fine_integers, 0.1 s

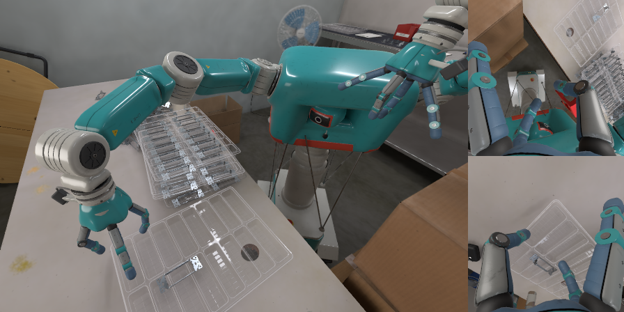R 632 -505 107, 7 7 -99, -68 74 1, 66, tips 0 -40 123, 95 0 109, 0 39 123, -95 0 109. L 401 -19 325, 11 -25 -96, 69 -67 26, 31, tips 0 25 123, 96 0 108, 0 -20 123, -96 0 108. Camera 832 -255 526, -77 -10 -63, -15 99 3
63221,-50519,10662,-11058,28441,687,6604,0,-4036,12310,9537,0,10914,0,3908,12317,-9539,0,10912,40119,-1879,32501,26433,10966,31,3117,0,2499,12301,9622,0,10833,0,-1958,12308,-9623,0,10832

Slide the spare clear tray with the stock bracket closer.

63977,-50624,7970,-11070,28405,605,6745,0,-4014,12279,9644,0,10919,0,4099,12337,-9644,0,10918,40098,-1879,32513,26440,10962,28,2251,0,1954,12060,9549,0,10907,0,-908,11860,-9551,0,10906
